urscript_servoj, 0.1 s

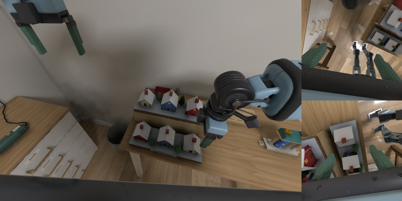R joints 117 46 -106 128 -87 79 2, 355 -176 1016, 0 1 -100, -98 21 0, 80. L joints -17 145 41 88 135 -87 31, 471 287 1261, 0 0 -100, 0 -100 0, 110. Torso joints 490. Base. Camera 130 4 1414, 69 3 -72, 5 -100 0
servoj([2.0418, 0.8023, -1.8480, 2.2326, -1.5184, 1.3762, 0.0412]) # right
rq_move(70) # right
servoj([-0.2963, 2.5342, 0.7074, 1.5309, 2.3527, -1.5174, 0.5371]) # left
rq_move(0) # left
set_torso([0.490])
set_base([0.000, 0.000, 0.0000])

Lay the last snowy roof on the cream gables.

halt
